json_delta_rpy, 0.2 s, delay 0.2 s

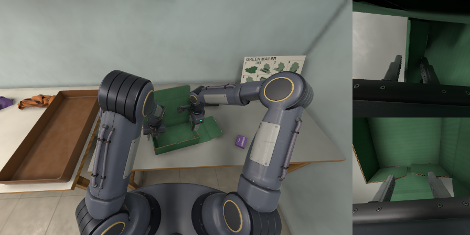R 494 -102 87, 1 1 -100, 96 29 1, 63. L 426 135 48, -4 20 -98, 27 -94 -20, 37. Base. Head 0 52. Camera 47 -1 721, 61 0 -79, 0 -100 0

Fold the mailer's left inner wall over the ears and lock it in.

{"right": {"grip": 0.59}, "left": {"position": {"x": 0.7, "y": -4.2, "z": -0.2}, "rotation": {"roll": -1.0, "pitch": -5.4, "yaw": 0.0}, "grip": 0.23}}
